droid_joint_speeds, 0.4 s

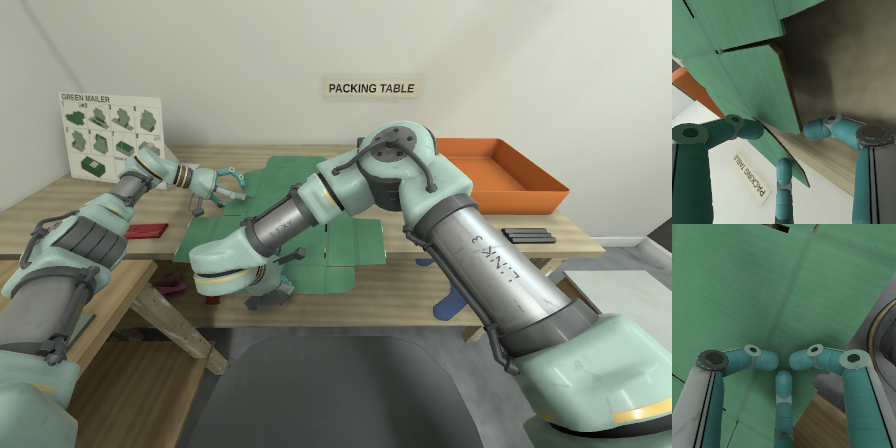R joints 104 -17 -111 99 -137 98 99, 435 146 -9, 52 -8 -85, -84 14 -53, 14, tips 0 -15 133, 13 7 132, -13 7 132. L joints 76 37 -60 35 -90 89 67, 707 300 41, 36 -72 -59, -7 61 -79, 47, tips 0 31 132, 28 -16 133, -28 -16 133. Torso joints 195. Base. Head 0 42. Camera 109 3 457, 74 0 -67, 0 -100 0

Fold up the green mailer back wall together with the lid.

[0.00, 0.00, 0.00, 0.00, 0.00, 0.00, 0.00, 0.89, 0.000, 0.000, 0.000, 0.000, 0.000, 0.000, 0.000, 0.000, 0.000, -0.01, -0.12, 0.02, 0.12, -0.01, -0.17, 0.17, 0.66, 0.000, 0.000, 0.000, 0.000, 0.000, 0.000, 0.000, 0.000, 0.000, 0.000, 0.000, 0.000, 0.000, 0.00, 0.00]
